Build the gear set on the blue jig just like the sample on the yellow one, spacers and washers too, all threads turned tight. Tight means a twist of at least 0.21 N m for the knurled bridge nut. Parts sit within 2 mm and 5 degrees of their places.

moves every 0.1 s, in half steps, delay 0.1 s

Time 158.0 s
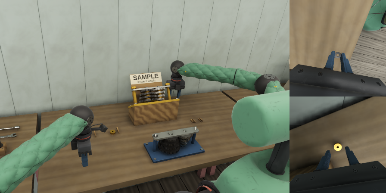C528 R551682587500600500597500524047e656618516 L448673431499600500534500406020e393627318

L597470546
L598470547
L597474546
L599474545e512430616
L600474546e519432619
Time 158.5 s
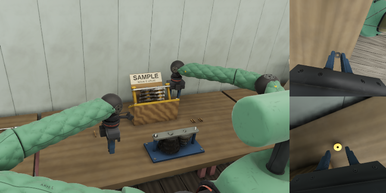C528 R551682587500600500597500524047e656618516 L471668442499600500534500406020e392613341

L600476546e526434620
L600478546e533438621
L597478546e537446616
L597480546e543450615
L599480545e551452616
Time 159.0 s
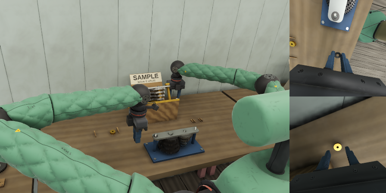C528 R551682587500600500597500524047e656618516 L497662454499600500534500406020e400595371

L600480546e557456615
L600482546e559462611
L600484546e565468608
L599486545e566472603
L600486546e573476602
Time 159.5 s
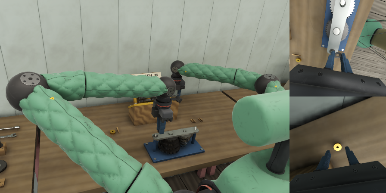C528 R551682587500600500597500524047e656618515 L526658468500600499534500406020e420580404

L597486546e574480596
L599488545e577486593
L599492545e579490589
L594494545e579496585
L585498541e572500575
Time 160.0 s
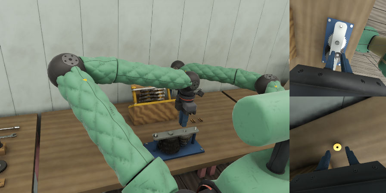C528 R551682587500600500597500524047e656617515 L552656480499600499534500406020e441573426

L573502534e562506564
L556508524e547512550
L538510516
L521512509
L508508502
